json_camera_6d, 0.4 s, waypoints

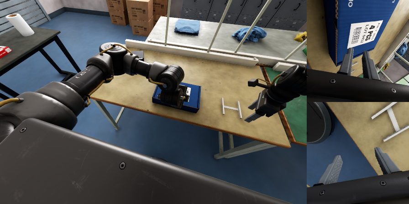R 442 51 507, 0 56 83, 59 -66 45, 70. L 172 -30 629, 48 -3 88, 22 -96 -15, 20. Base. Head 17 56. Camera 622, 0 -56 -83
{"right": {"position": [0.442, 0.051, 0.507], "rotation": [-0.805, -0.491, 0.333, 0.594, -0.665, 0.454], "gripper": 0.070}, "left": {"position": [0.172, -0.030, 0.629], "rotation": [-0.852, -0.265, 0.452, 0.219, -0.964, -0.153], "gripper": 0.020}, "base": [0.000, 0.000, 0.000], "head": [0.291, 0.978]}

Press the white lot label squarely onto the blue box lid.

{"right": {"position": [0.442, 0.052, 0.507], "rotation": [-0.805, -0.491, 0.333, 0.594, -0.664, 0.454], "gripper": 0.070}, "left": {"position": [0.185, -0.062, 0.657], "rotation": [-0.846, -0.345, 0.406, 0.299, -0.938, -0.174], "gripper": 0.009}, "base": [0.000, 0.000, 0.000], "head": [0.290, 0.978]}
